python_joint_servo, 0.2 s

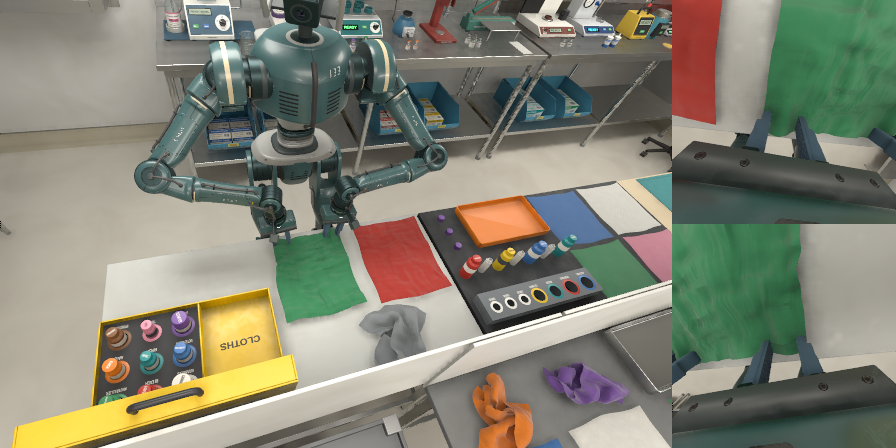R joints 43 45 -84 120 48 -75 76, 304 -121 17, 3 14 -99, -1 -99 -14, 34. L joints 49 31 -91 114 48 -77 85, 305 51 17, 3 -13 -99, -1 -99 13, 34. Torso joints 489. Base. Camera 961 -267 961, -57 28 -77, 30 94 13
right.servo_j([0.751, 0.780, -1.467, 2.089, 0.832, -1.304, 1.334])
right.gripper.move(0.034)
left.servo_j([0.863, 0.544, -1.590, 1.991, 0.837, -1.348, 1.484])
left.gripper.move(0.034)
torso.move(0.489)
base.move(0.000, 0.000, 0.000)

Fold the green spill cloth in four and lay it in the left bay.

right.servo_j([0.749, 0.790, -1.467, 2.087, 0.833, -1.296, 1.326])
right.gripper.move(0.037)
left.servo_j([0.861, 0.558, -1.591, 1.992, 0.835, -1.336, 1.475])
left.gripper.move(0.036)
